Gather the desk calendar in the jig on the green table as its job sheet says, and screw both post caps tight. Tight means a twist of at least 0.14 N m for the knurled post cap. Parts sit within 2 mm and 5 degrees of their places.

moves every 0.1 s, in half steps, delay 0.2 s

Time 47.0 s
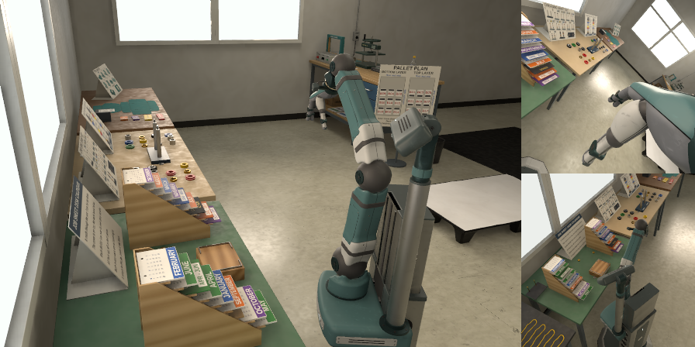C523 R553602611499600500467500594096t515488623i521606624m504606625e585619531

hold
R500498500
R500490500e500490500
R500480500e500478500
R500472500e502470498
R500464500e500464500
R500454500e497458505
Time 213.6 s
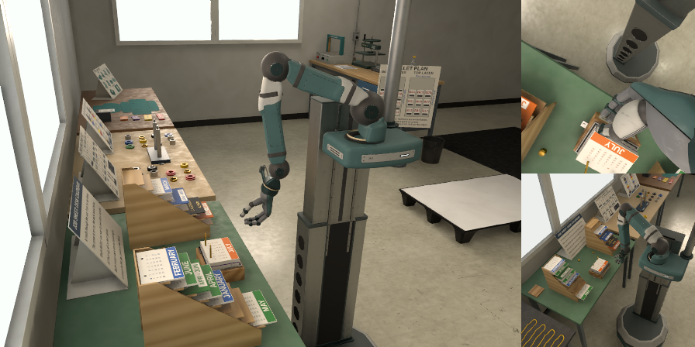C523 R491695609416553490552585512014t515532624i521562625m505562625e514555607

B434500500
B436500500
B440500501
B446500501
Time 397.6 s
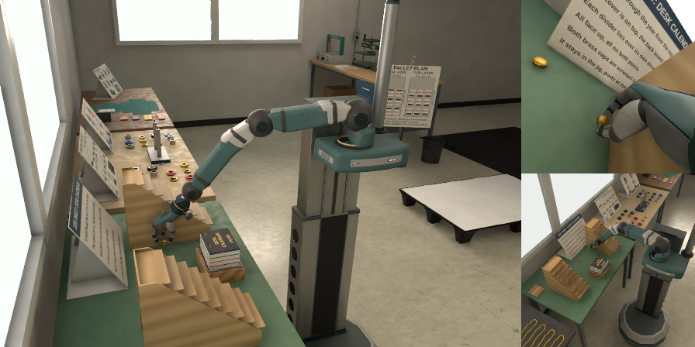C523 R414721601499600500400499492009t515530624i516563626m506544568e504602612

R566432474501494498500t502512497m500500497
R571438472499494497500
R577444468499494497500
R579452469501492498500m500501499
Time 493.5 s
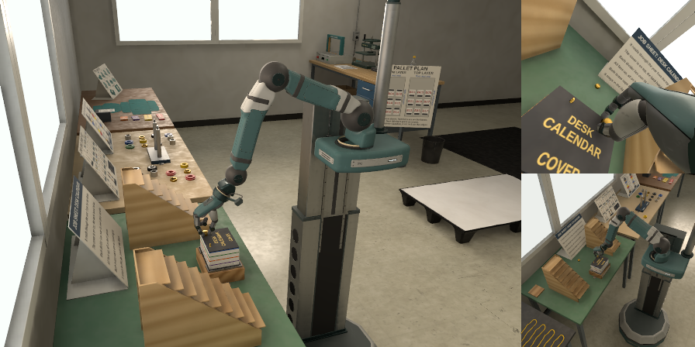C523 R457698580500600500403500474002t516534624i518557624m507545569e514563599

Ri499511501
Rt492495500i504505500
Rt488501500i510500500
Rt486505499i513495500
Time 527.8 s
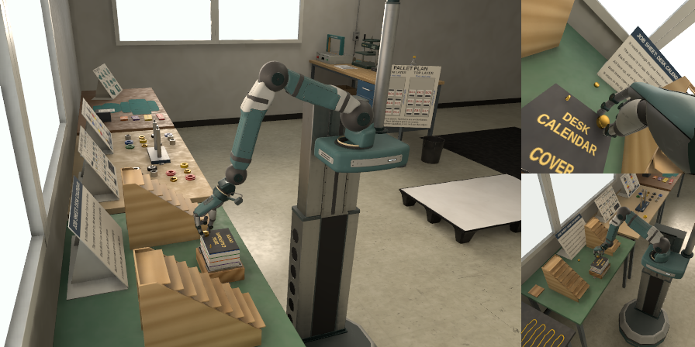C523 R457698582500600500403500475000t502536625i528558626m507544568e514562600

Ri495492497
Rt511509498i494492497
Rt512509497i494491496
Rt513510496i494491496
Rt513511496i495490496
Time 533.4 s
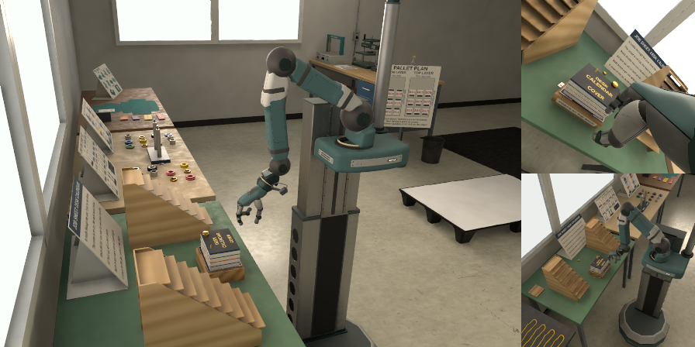C523 R495692593500600500403500476026t515519624i515575625m506543574e519552602

R500500500500502500500 B520499457
B526499446
B530498438
B532498431
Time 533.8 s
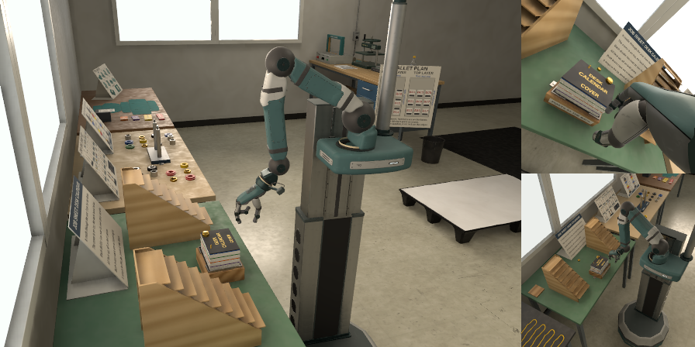C523 R493692596500600500401500486026t515519624i515575625m506543574e519551603

B534498428
B534498430
B532498433
B528498440
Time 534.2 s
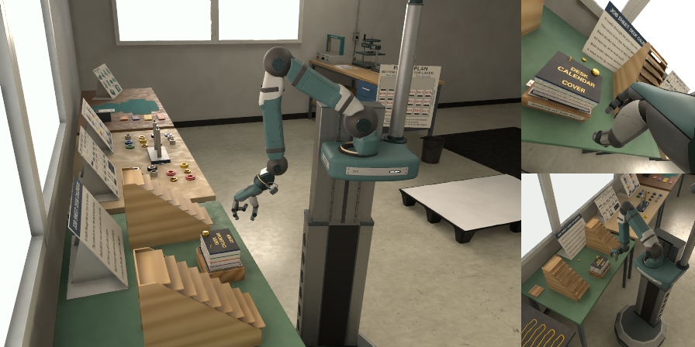C523 R491692601500600500400500507026t515519624i515575625m506543574e517551603

B524499450
B518499463
B512499476
R500500500 B505500489
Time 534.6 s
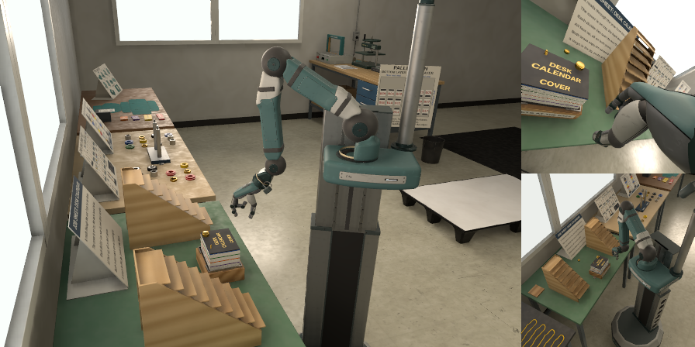C523 R489692606500600500403500524026t515519624i515575625m506543574e515551604

hold
hold
R500500500500500500500
hold
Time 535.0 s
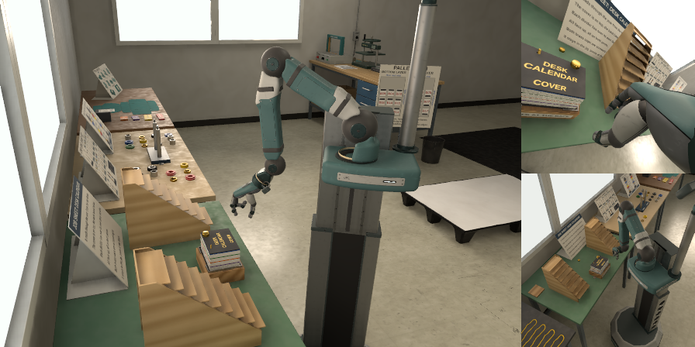C523 R489692607500600500404500527026t515519624i515575625m506543574e515552604

hold
hold
R478496480500494500500
R453492459500486500500
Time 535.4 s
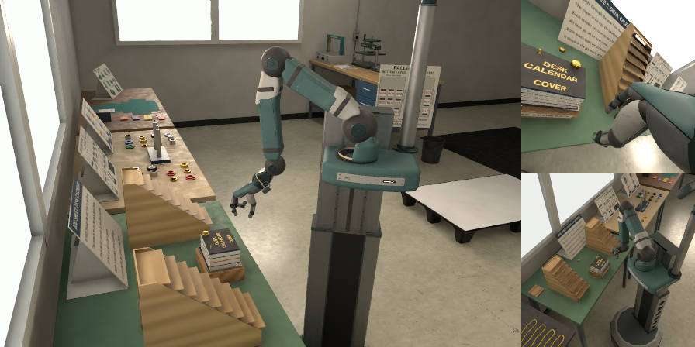C523 R489692607500600500404500527026t515519624i515575625m506543574e515552604

R438490444500482500500
R429490435500480500500
R424488432500480500500
R424486428500480500500
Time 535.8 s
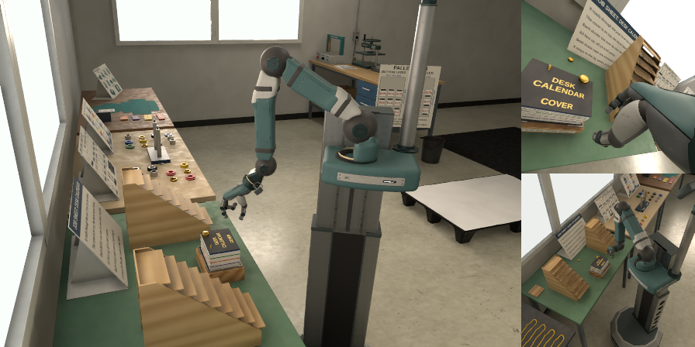C523 R479691598500600500401500517026t515519624i515575625m506543574e514550597

R424486428500482500500
R424488428500484500500
R424488430500484502500
R424490430500486502500
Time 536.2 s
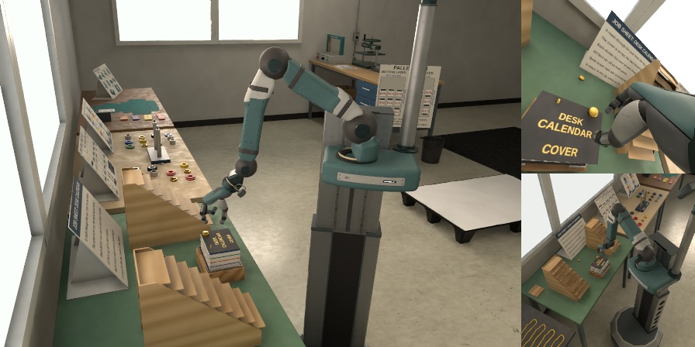C523 R462688583501600500400501502026t515519624i515575625m506543574e514550587

R422498432498488500500
R421512438500490500500
R420530450500492502500
R422548464500494502500
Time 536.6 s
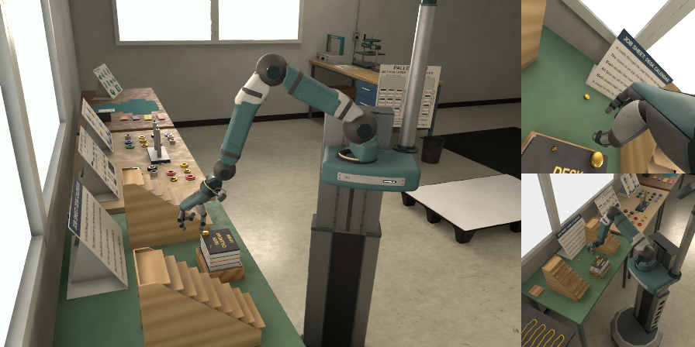C523 R445687569501600500400501492026t515519624i515575625m506543574e511554579

R427564476
R432572485
R434576489
R435576491
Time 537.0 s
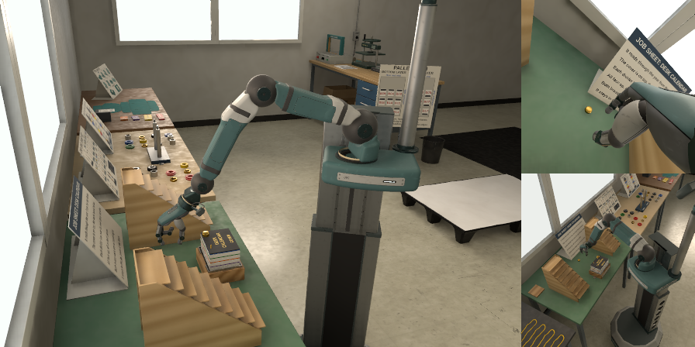C523 R428699562501600500401501488026t515519624i515575625m506543574e504569575

R441568494
R451558495
R468540497
R482524500
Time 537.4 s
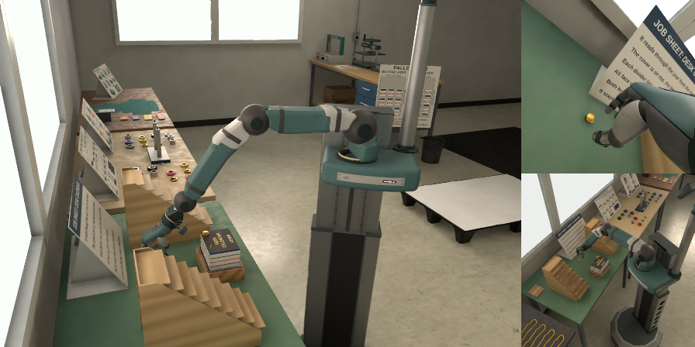C523 R415714560501600500401501488026t515519624i515575625m506543574e500592574

R492510501500500502500
hold
R500500502
hold
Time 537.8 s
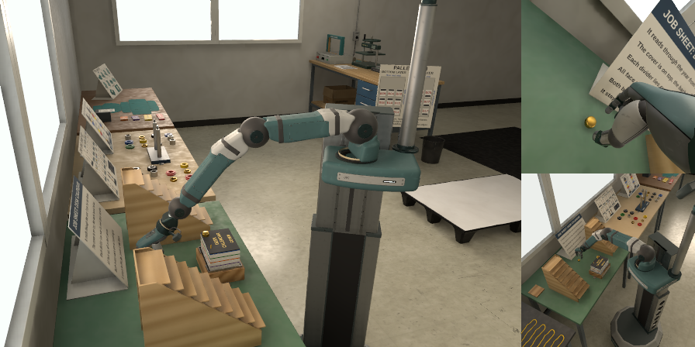C523 R411718559500600500401500488026t515519624i515575625m506543574e499602574

hold
hold
R495518492t500502500i500498500
R493534487500498500500t501507499i501494499m500500498
R495538488t500502500i500498500m500501500
